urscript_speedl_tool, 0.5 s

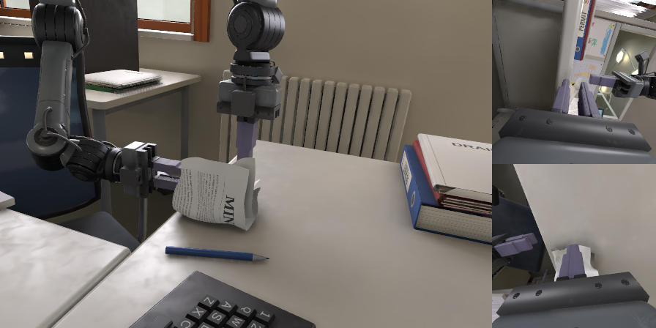R 14 216 591, -1 100 -4, 95 0 -30, 0. L -90 282 638, 97 0 -25, 0 -100 -1, 20. Base. Camera 291, 3 36 93, 100 -7 0

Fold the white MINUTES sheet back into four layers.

speedl(in_tool([-0.011, 0.052, 0.039, -0.01, 0.03, -0.02]), a=5) # right
rq_move(255) # right
speedl(in_tool([0.001, 0.001, -0.027, 0.01, 0.00, -0.01]), a=5) # left
rq_move(173) # left
set_base([0.000, 0.000, 0.000])
